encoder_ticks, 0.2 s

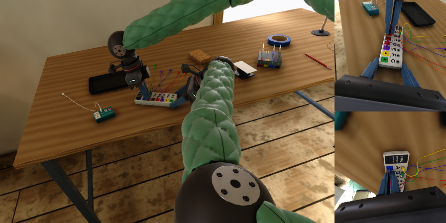R joints -62 144 38 72 125 -82 2, 899 -435 39, -24 -8 -97, 30 -95 0, 4. L joints 93 -21 -102 66 48 -84 99, 796 -465 15, 75 6 -66, 8 -100 0, 60. Torso joints 446. Camera 582 124 500, 30 -69 -65, -94 -33 -8
1342,3692,2484,2867,3465,1115,2068,4,3102,1810,889,2803,2591,1097,3176,60,446

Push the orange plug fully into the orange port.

1342,3692,2485,2866,3466,1114,2067,19,3102,1809,889,2802,2592,1097,3175,75,446
